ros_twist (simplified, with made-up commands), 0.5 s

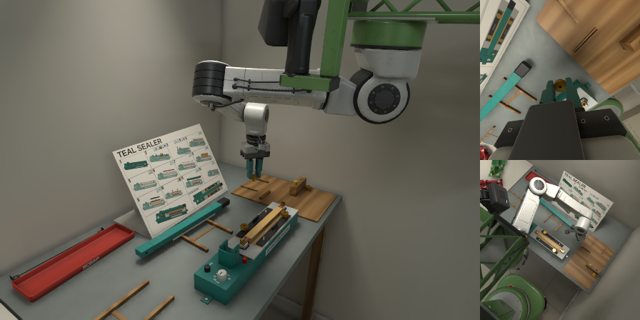R 715 -157 140, 0 0 -100, -60 -80 0, 23. Base. Camera 208 762 617, 49 -79 -37, -84 -54 3

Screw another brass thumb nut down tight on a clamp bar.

twist: {linear: {x: -0.166, y: 0.138, z: -0.006}, angular: {x: 0.00, y: 0.00, z: 1.05}}
gripper: {position: 0.000}
cmd_vel: {linear: {x: 0.000, y: 0.000}, angular: {z: 0.000}}
